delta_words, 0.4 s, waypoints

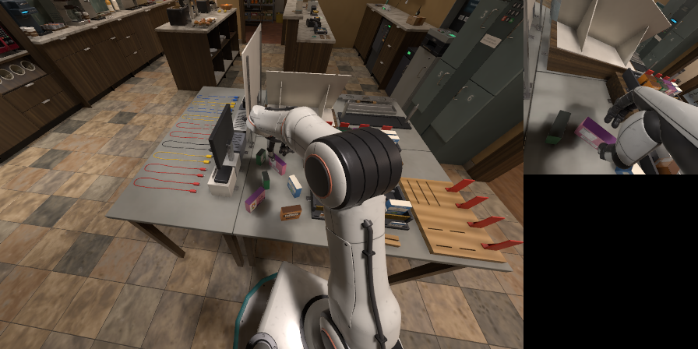R 82 608 623, -1 100 -2, 76 2 65, 45, tips 21 33 177, 34 99 178, 9 99 177, -14 57 94, -30 55 85. Base. Camera 712, 0 77 63, 100 0 0

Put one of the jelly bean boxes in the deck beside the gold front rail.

R right 4 down 12 away 14 tipaway 1 cw 4 tipright 1 close 1t500500500r500501499l500500500 B500500500
